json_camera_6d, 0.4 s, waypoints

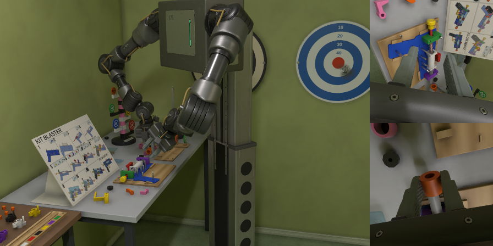R -175 132 2107, 7 92 38, 96 4 -28, 26. L -143 113 1712, -57 60 56, -61 -77 20, 37. Base. Camera 716, -3 -97 -25
{"right": {"position": [-0.175, 0.132, 2.107], "rotation": [0.274, -0.389, 0.880, 0.959, 0.042, -0.280], "gripper": 0.026}, "left": {"position": [-0.143, 0.113, 1.712], "rotation": [-0.552, 0.221, -0.804, -0.606, -0.769, 0.205], "gripper": 0.037}, "base": [0.000, 0.000, 0.000]}

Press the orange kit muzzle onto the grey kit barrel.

{"right": {"position": [-0.178, 0.146, 2.118], "rotation": [0.257, -0.549, 0.796, 0.959, 0.043, -0.281], "gripper": 0.017}, "left": {"position": [-0.143, 0.113, 1.711], "rotation": [-0.552, 0.222, -0.804, -0.606, -0.769, 0.204], "gripper": 0.037}, "base": [0.000, 0.000, 0.000]}
